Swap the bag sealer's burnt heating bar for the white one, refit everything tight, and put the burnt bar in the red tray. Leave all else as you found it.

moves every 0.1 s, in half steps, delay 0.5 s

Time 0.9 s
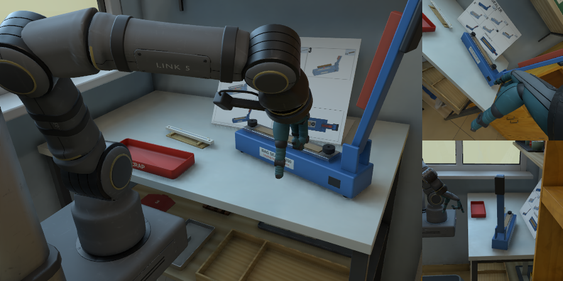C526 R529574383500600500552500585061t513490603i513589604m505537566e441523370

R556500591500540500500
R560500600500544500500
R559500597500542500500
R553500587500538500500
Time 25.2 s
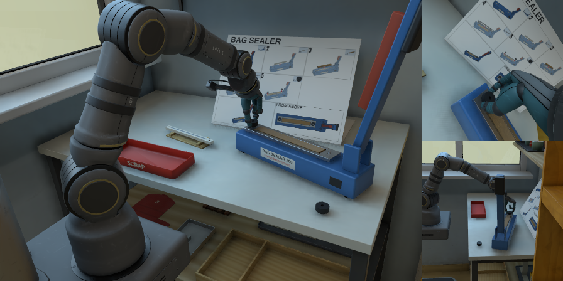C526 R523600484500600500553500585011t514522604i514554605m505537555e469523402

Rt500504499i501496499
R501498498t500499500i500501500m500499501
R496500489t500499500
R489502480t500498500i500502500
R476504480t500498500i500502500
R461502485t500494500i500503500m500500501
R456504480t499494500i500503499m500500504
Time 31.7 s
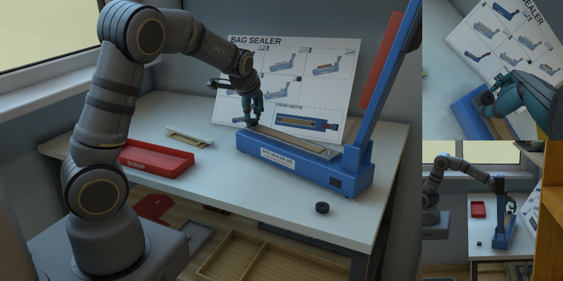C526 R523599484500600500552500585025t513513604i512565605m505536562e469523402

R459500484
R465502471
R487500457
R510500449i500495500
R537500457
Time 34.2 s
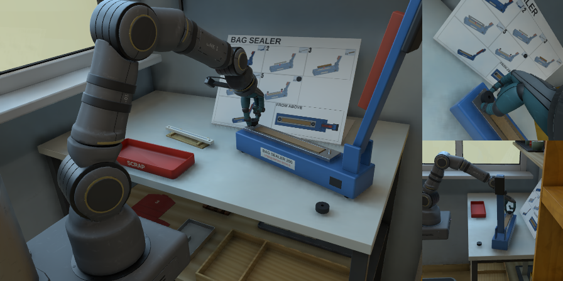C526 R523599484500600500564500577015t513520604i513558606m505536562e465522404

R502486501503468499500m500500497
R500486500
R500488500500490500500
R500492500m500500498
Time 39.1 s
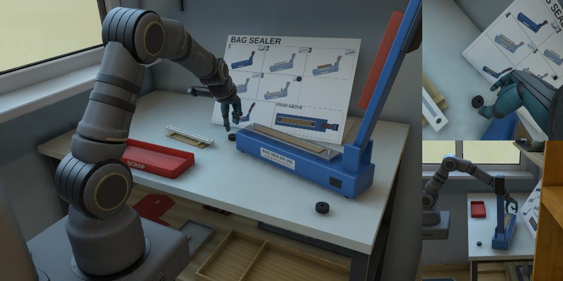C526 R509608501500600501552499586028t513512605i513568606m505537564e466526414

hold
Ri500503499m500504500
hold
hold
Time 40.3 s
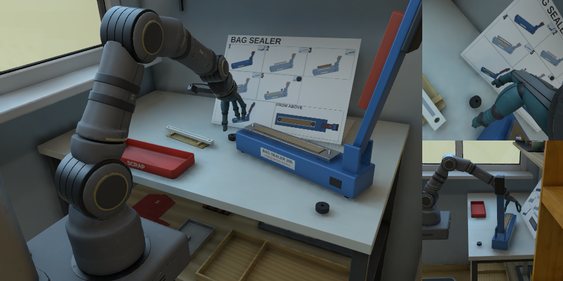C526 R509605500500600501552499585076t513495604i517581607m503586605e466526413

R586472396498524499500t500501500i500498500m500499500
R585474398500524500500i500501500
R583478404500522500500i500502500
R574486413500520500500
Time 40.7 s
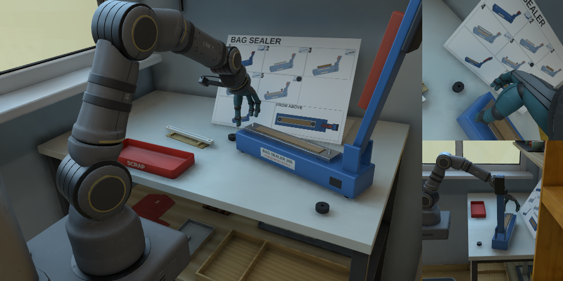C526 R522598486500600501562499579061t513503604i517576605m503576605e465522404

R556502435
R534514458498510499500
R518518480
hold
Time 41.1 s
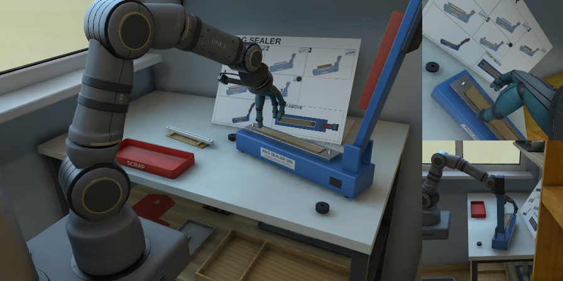C526 R534594472500600501570499571058t513504605i517574605m503575605e464521400

hold
hold
hold
R502516501
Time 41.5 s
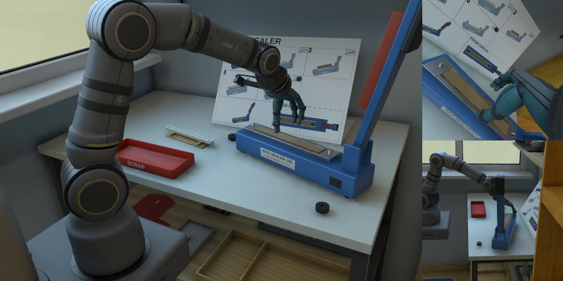C526 R542594462500600500575500566059t513504605i518575606m503575605e465520398

R502532501
R502542501
R500542500t500503500i500499500m500497500
R501532498t500508500i500493500m500492500
R501520498t500512500i500490500m500488500
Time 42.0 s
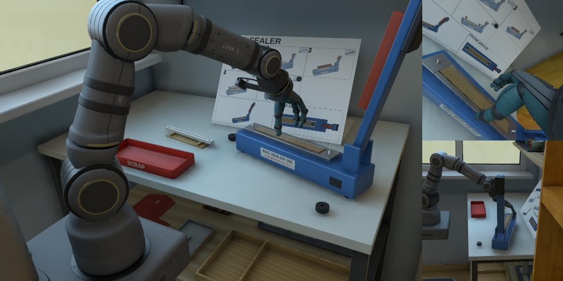C526 R543595461500600500576500565059t513504605i518575606m503575605e466521398

Ri500490500m500493500
Rt500504500i500496500m500495500
Rt500501500m500499500
Rt500505499i500496499m500497499
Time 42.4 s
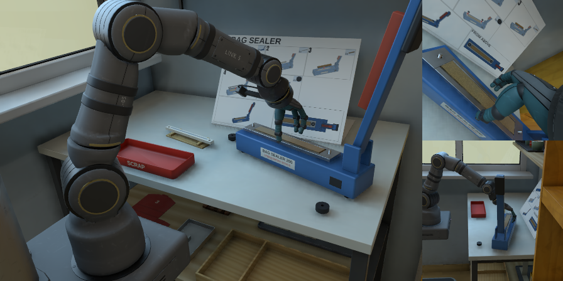C526 R543602461500600500576500565057t513505605i517574606m503574605e468522399

Rt500511499i500493499m500496499
Rt500513499i500492499m500495499
Rt501513498i500492499m500494499
hold
R502498501
R500482500
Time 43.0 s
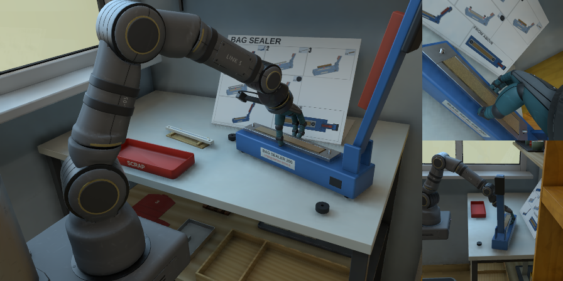C526 R543603461500600500576500565042t513511604i518566605m503566605e469522399

R500462500
R500428500
R493408497
R465432480
R434472462
R412522447
R402554440499498502500
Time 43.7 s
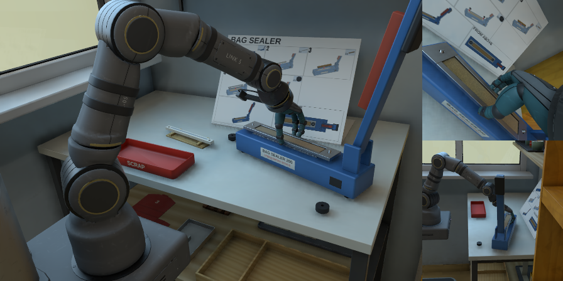C526 R543601461500600500576500565041t513512604i518566605m503566605e468522399

R402578440
R409592444
R433602459
R458604472
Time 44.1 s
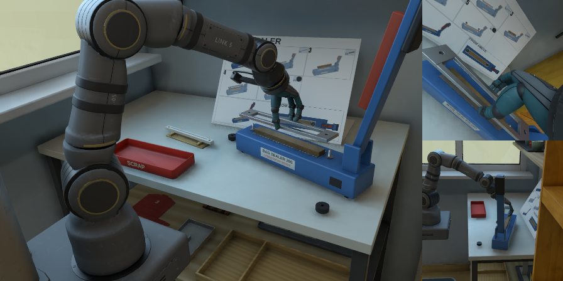C526 R539591458501600500576499565041t513512604i518566605m503566605e461519395

R480590487
R493570492
R497544497
R499526497t500510499i500494499m500496499
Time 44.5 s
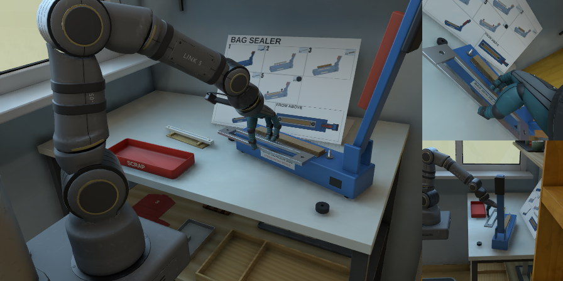C526 R523601449500600500575500566041t513512604i518566605m503566605e449517390

Rt500503500i500498500m500499500
Rt500499500i500501500m500501500
Rt500499500i500502500m500502500
Rt500499500i500503500m500503500
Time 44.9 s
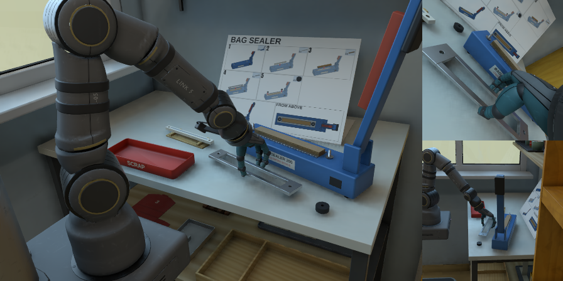C526 R518616446500600500575500566041t513512604i518566605m503566605e453517392

Rt500498500i500503500m500503500
Rt500495500i500507500m500507500
Rt500492500i500510500m500509500
Rt499492500i500511500m500509500
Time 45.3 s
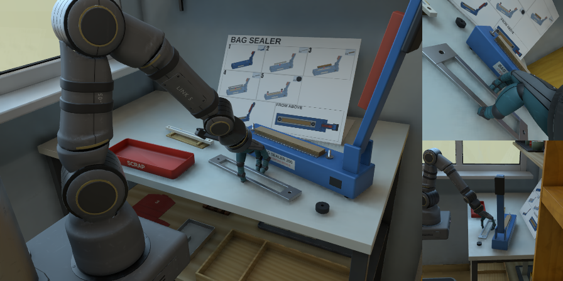C526 R518618446500600500575500566043t513510604i518566605m503566605e455517393

Ri500509500m500507501
R502500501t499500500i500506500m500505501
R502482501t500502500i500502500
R502460501502498501500t500504500i500497500m500499500
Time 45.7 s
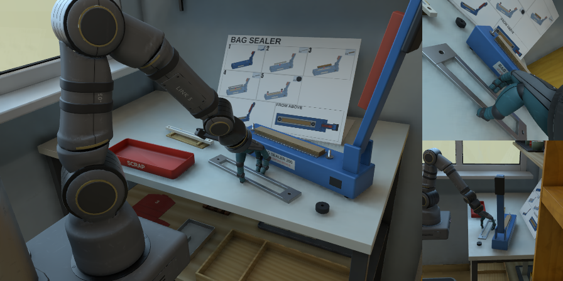C526 R518619446500600500575500566049t513508604i518569605m503570605e455517393

R505430502t500508500i500492500m500495499
R513408506500500500500t500508500m500494499
R536402518t500503500i500497500m500497500
R561410534t500504500i500495500m500495501
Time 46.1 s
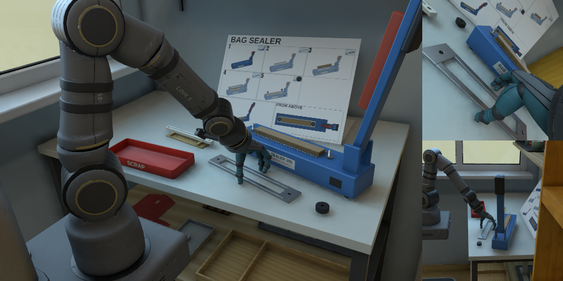C526 R518618446500600500575500566063t512502605i518579605m503576605e455517393

R585428549t500504500i500495500m500495501
R599444558i500495500m500495500
R601460559t500503500i500495500m500495500
R592474554t500503500i500497500m500498500
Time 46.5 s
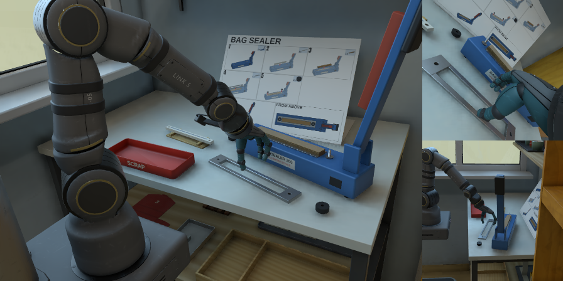C526 R519608447500600501575499566051t513509605i518572605m503573605e449517390

R571492543t500501500m500498500
R546506529t500503500i500498500m500499500
R526510516t500499500i500499500
Rt500499500
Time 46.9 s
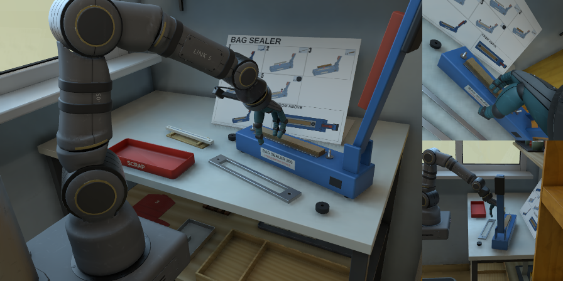C526 R531596454500600500575500566043t513513605i518568605m503568605e454517392

Rt500499500
hold
hold
R500516500500502500500
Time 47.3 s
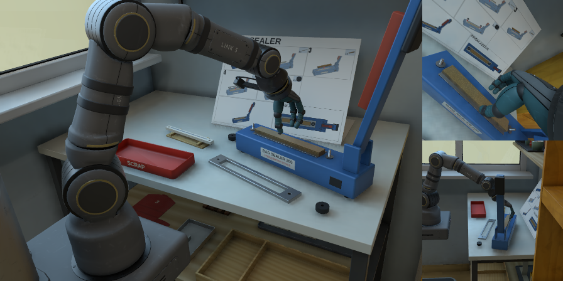C526 R542595461500600500575500566038t513515605i518565605m503565605e465520397

R499530502
R499540502
R499538502500502500500t500503500i500497500m500497500
R500528500t500508500i500492500m500491500
R500518500t500512500i500488500m500488500
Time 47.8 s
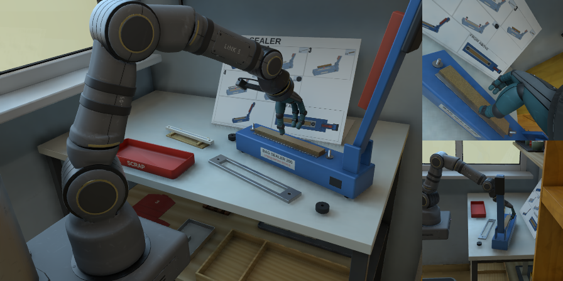C526 R543596461500600500575500566038t513514605i518564605m503565605e467521397

Rt500504500i500496500m500496500
Rt500506499i500496499m500498499
Rt501509497i500495498m500498498
hold
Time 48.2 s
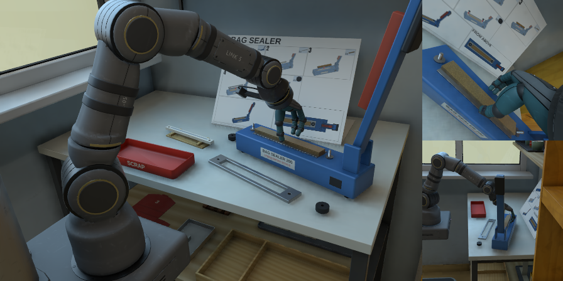C526 R543602461500600500576500565033t513516605i518562605m503562606e468522399

Rt501509498i500494499m500497499
hold
hold
R500500500
hold
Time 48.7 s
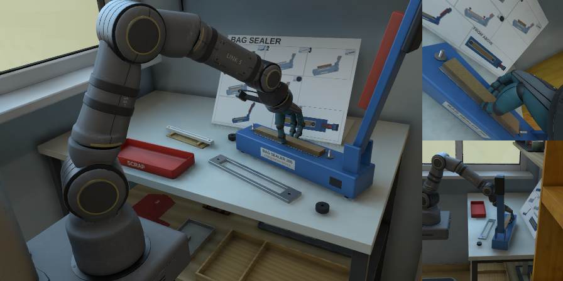C526 R543603461500600500576500565021t513522604i518556605m503556605e469522399

R500498500
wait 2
R502496501
R502482501
R502464501
R512440503500498500500
R527424508500496500500
R560430518500490500500
R591448528500484500500
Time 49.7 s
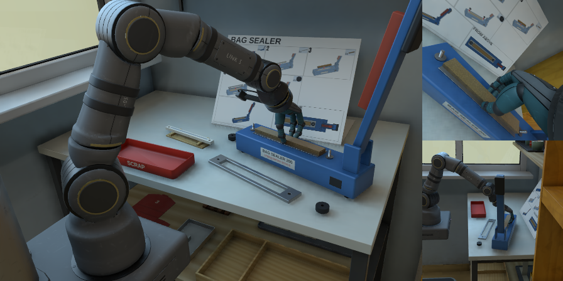C526 R543602461500600500576500565021t513522604i518556605m503556605e469522399

R614470534500480500500
R625492534500480500500
R619524527500478500500
R602556517500478500500
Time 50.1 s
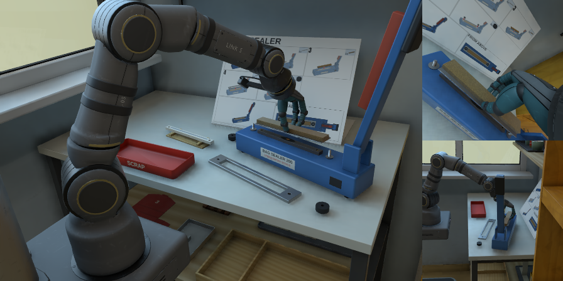C526 R545593462500600500575500566021t513522604i518556605m503556605e467521398

R572592506503478499500
R541614497503480499500
R518618495
R507610494501492498500
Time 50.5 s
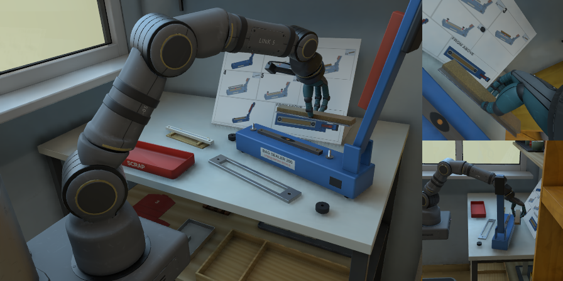C526 R562589467500600500568501573021t513522604i518556605m503556605e480529402

R501588498
R501564498
R500540500
R500522500t500506499i499495499m500498500
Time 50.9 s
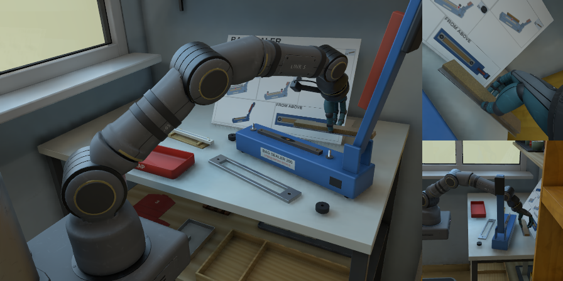C526 R573602469499600500559501581021t513522604i518556605m503556605e494542405

Rt500502500i500498500m500499500
R500502500500498500500t500499500i500501500m500501500
R500502500t500499500i500502500m500502500
Rt500498500i500503500m500502500
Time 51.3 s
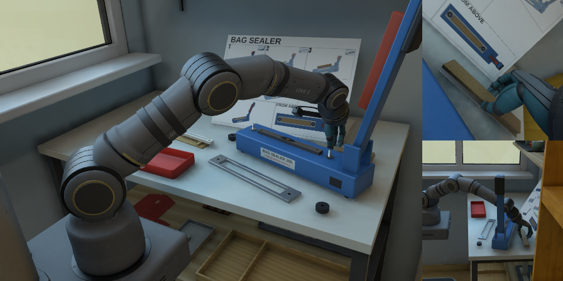C526 R574616468500600500557500582021t513522604i518556605m503556605e498547404

Rt500498500i500503500m500503500
Rt500495500i500508500m500506500
Rt500494500i500510500m500506500
Ri500510500m500506500
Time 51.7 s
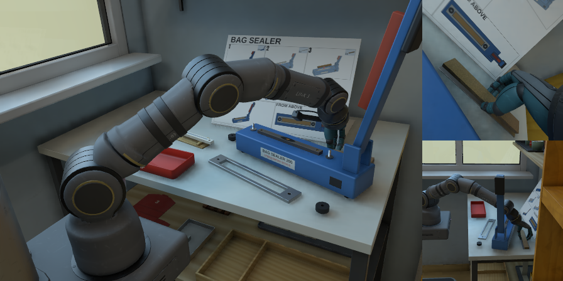C526 R574618468500600500557500582023t513521605i518556605m503557605e498548404

Ri500503500m500502500
R500490500i500499500
R500470500
R491444500500502500500
R474420499500508500500
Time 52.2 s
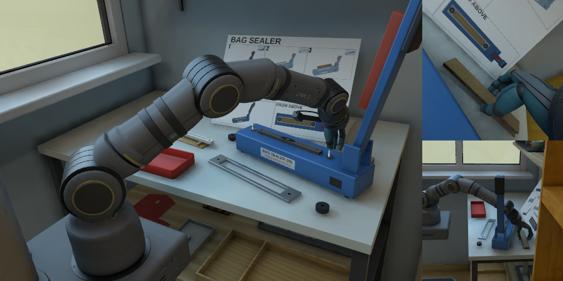C526 R574618468500600500557500583035t512516605i518564605m503563605e499548404

R450406499500514500500t500505500i500496500m500496500
R424404499500518500500i500495500m500495500
R402412498500522500500t500502500i500498500m500498500
R383426496499524502500t500505499i500497500m500499500
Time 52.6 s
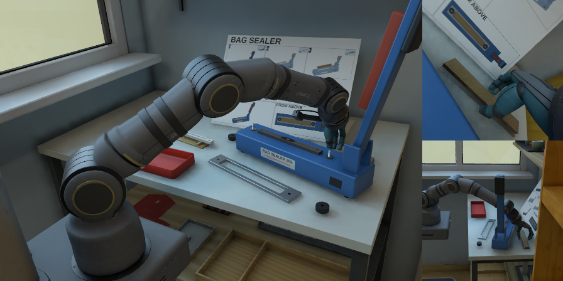C526 R574617468500600500557500583038t512514605i518565605m503565605e498548404

R375446494499524502500t500501500i500499500m500499500
R377468495499524502500t500503500i500498500
R392490497499520502500t501506499i500496499m500497499
R420510497499514502500t500499500i500499500m500499500
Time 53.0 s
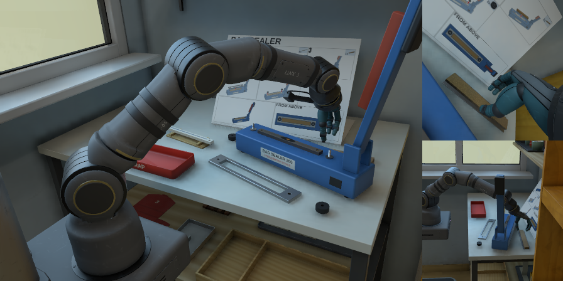C526 R567604468500600500561500579033t512517605i518562605m503562605e491538403

R451518498499508502500t500498500
R474516499i500502501
Ri500501500
hold
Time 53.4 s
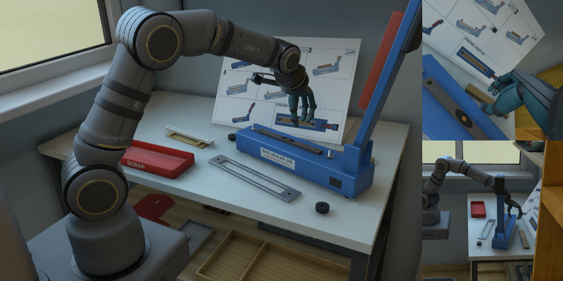C526 R549594468500600500571499571028t513519604i518560605m503560605e473524401

hold
hold
R498516499500502500500
R496532500
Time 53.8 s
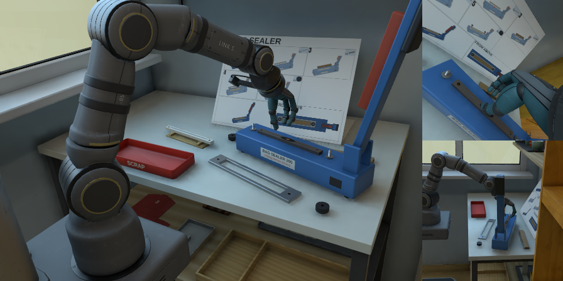C526 R539595467500600500575500566027t513520604i518559605m503559605e465521400

R496542500
R497542501t500503500i500498500m500498500
R500530500t500505500i500496500m500495500
R500518500
Rt500504500i500496500m500495500
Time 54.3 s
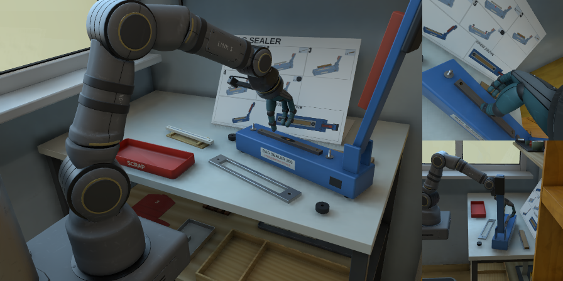C526 R538596467500600500575500566028t513519604i518559605m503559605e465521400

R500504500t500504500i500496500m500495500
Ri500496500m500495500
Rt500504500i500496500m500495500
Rt500504500i500496500m500501500
